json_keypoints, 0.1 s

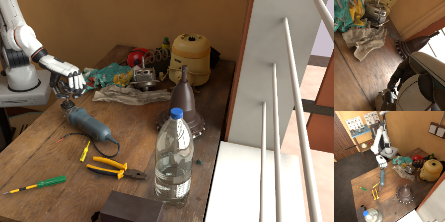R 385 -487 834, 6 -29 -96, 100 -6 8, 0, tips 24 52 155, 26 82 157, 8 62 105, -14 57 94, -30 56 84. Base. Camera 589 -1586 1511, 14 81 -56, 99 -15 3
{"arm": {"points": [378.1, -452.6, 948.4, 375.2, -486.3, 832.8, 395.1, -487.4, 834.4], "thumb": [24.4, 52.4, 154.8], "index": [25.8, 81.6, 156.6], "middle": [8.3, 61.6, 105.3], "ring": [-14.3, 57.4, 93.9], "little": [-30.1, 55.8, 84.4]}, "base": [0.0, 0.0, 0.000]}

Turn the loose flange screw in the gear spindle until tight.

{"arm": {"points": [378.2, -452.9, 947.1, 375.3, -486.6, 831.6, 395.2, -487.8, 833.1], "thumb": [24.3, 52.4, 154.8], "index": [26.8, 80.7, 156.6], "middle": [8.8, 62.1, 105.3], "ring": [-14.3, 57.4, 93.5], "little": [-29.7, 55.8, 84.5]}, "base": [0.1, -0.1, 0.000]}
